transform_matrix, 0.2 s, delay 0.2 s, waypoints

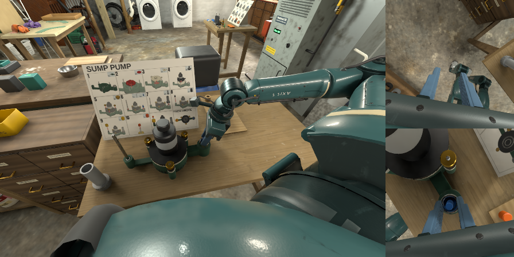R 357 -247 81, 18 23 -96, 80 -60 1, 26. L 339 391 265, 0 0 -100, 29 -96 0, 36. Base. Head -31 47. Camera 98 -41 486, 59 -35 -73, -51 -86 0
right matrix: 0.576 0.796 0.183 0.357 0.762 -0.605 0.230 -0.247 0.294 0.007 -0.956 0.081; gripper: 0.026
left matrix: 0.958 0.287 -0.005 0.339 0.287 -0.958 -0.001 0.391 -0.005 0.000 -1.000 0.265; gripper: 0.036
base: 0.000 0.000 0.000
head: -0.540 0.817

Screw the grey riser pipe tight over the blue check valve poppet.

right matrix: 0.578 0.799 0.168 0.358 0.762 -0.602 0.238 -0.247 0.292 -0.009 -0.956 0.138; gripper: 0.027
left matrix: 0.958 0.287 -0.005 0.340 0.287 -0.958 -0.001 0.391 -0.005 -0.001 -1.000 0.265
base: 0.000 0.001 0.001
